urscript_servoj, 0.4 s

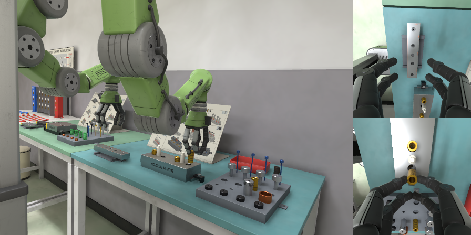R joints -14 8 20 87 115 153 127, 495 -94 81, 0 -1 -100, 100 4 0, 15, tips 18 -15 146, 18 16 146, -18 6 142, -18 -5 143. L joints 22 -26 76 62 123 144 -79, 431 336 129, 0 0 -100, 100 0 0, 60, tips 18 38 147, 18 -38 147, -18 -38 147, -18 38 147. Torso joints 826. Base. Camera -198 -546 299, 78 62 -12, 63 -78 6
servoj([-0.2454, 0.1351, 0.3545, 1.5109, 2.0153, 2.6681, 2.2222]) # right
rq_move(225) # right
set_thumb([0.018, -0.015, 0.146]) # right
set_index([0.018, 0.016, 0.146]) # right
set_middle([-0.018, 0.006, 0.142]) # right
set_ring([-0.018, -0.005, 0.143]) # right
servoj([0.3776, -0.4583, 1.3249, 1.0759, 2.1448, 2.5196, -1.3748]) # left
rq_move(134) # left
set_thumb([0.018, 0.038, 0.147]) # left
set_index([0.018, -0.038, 0.147]) # left
set_middle([-0.018, -0.038, 0.147]) # left
set_ring([-0.018, 0.038, 0.147]) # left
set_torso([0.826])
set_base([0.000, 0.000, 0.0000])

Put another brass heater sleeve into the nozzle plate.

servoj([-0.2665, 0.1446, 0.3336, 1.5171, 2.0443, 2.6391, 2.2436]) # right
rq_move(255) # right
set_thumb([0.018, 0.006, 0.137]) # right
set_index([0.018, -0.014, 0.132]) # right
set_middle([-0.018, -0.012, 0.133]) # right
set_ring([-0.018, 0.014, 0.132]) # right
servoj([0.3785, -0.4582, 1.3248, 1.0758, 2.1456, 2.5198, -1.3755]) # left
rq_move(133) # left
